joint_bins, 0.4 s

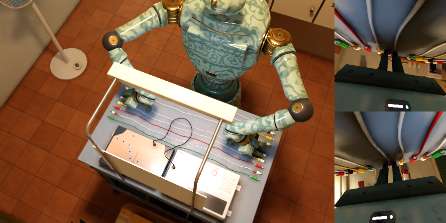R joints 102 37 -128 106 111 -126 28, 449 -357 17, 1 -74 -67, 100 1 0, 12. L joints 102 39 -127 106 111 -127 28, 444 367 16, -1 75 -66, -100 0 2, 12. Torso joints 290. Base. Camera 989 226 1429, -36 -22 -91, -43 90 -5

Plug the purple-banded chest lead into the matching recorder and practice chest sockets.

153 139 139 138 151 118 128 1 161 130 132 142 161 123 137 1 130 128 128 128
